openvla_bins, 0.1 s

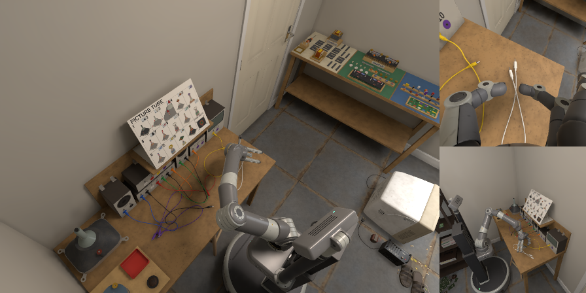R 134 40 1643, 21 4 98, 95 22 -22, 21, tips 0 -23 157, 30 124 157, 0 21 160, -30 125 157. Camera 1460, 7 -59 -81

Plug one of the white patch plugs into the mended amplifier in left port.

134 127 143 128 132 133 35 128 128 128 128 128 128 128 128 128 128 128 128
